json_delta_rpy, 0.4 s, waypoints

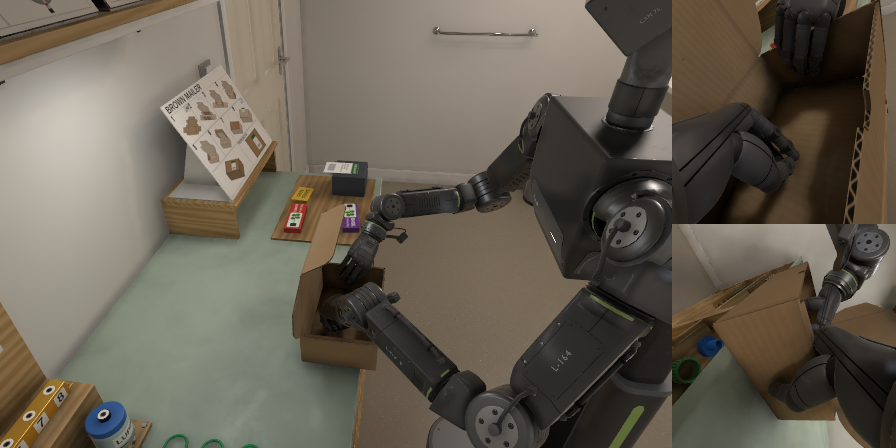R 480 -125 883, 49 14 -86, 2 99 17, 4, tips 14 31 103, 17 47 104, 4 48 105, -10 51 101, -23 52 92. L 483 5 864, -4 -15 -99, -70 71 -8, 0, tips 11 -34 100, 19 -39 104, 3 -38 103, -10 -40 101, -23 -44 92. Base. Camera 405 684 1599, 11 -82 -56, -99 -13 -1

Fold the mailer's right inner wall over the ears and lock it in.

{"right": {"position": {"x": 29.5, "y": -0.5, "z": 0.9}, "rotation": {"roll": 0.5, "pitch": -0.1, "yaw": 0.0}, "grip": 0.00, "thumb": {"thumb_x": 2.7, "thumb_y": 25.5, "thumb_z": -12.8}, "index": {"index_x": 0.0, "index_y": -13.0, "index_z": -5.0}, "middle": {"middle_x": 0.0, "middle_y": -11.0, "middle_z": -5.0}, "ring": {"ring_x": 0.0, "ring_y": -3.0, "ring_z": -1.0}, "little": {"little_x": 0.2, "little_y": -3.2, "little_z": -0.8}}, "left": {"position": {"x": 25.7, "y": 1.2, "z": -0.4}, "rotation": {"roll": 0.0, "pitch": 0.6, "yaw": 0.0}, "thumb": {"thumb_x": -0.3, "thumb_y": -0.5, "thumb_z": -0.2}, "index": {"index_x": 0.0, "index_y": 1.3, "index_z": -0.3}, "middle": {"middle_x": -2.1, "middle_y": -5.0, "middle_z": 4.1}, "ring": {"ring_x": -0.4, "ring_y": -2.7, "ring_z": 1.3}, "little": {"little_x": 0.0, "little_y": -0.8, "little_z": 0.0}}}
